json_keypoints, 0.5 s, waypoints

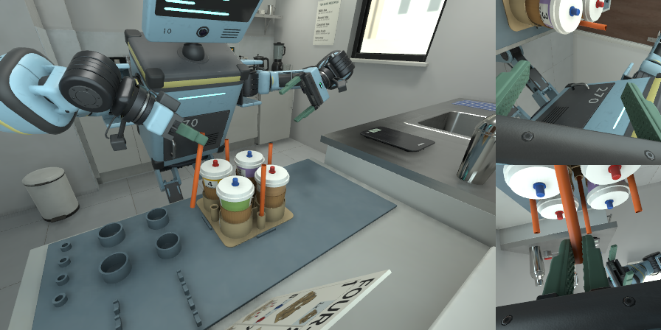R 450 -143 265, 5 79 -61, -100 5 -1, 10. L 381 206 276, -16 -83 -54, -23 -50 84, 97. Base. Camera 883 -322 446, -71 51 -48, 58 82 1
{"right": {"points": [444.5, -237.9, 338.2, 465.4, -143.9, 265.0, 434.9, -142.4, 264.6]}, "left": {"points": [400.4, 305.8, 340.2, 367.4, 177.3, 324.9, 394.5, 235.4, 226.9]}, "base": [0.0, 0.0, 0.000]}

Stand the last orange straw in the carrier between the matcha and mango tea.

{"right": {"points": [435.8, -234.4, 298.8, 452.2, -125.4, 250.2, 431.8, -124.3, 250.0]}, "left": {"points": [399.7, 304.9, 341.2, 367.1, 176.6, 323.9, 394.3, 235.8, 227.2]}, "base": [0.3, 0.3, 0.000]}
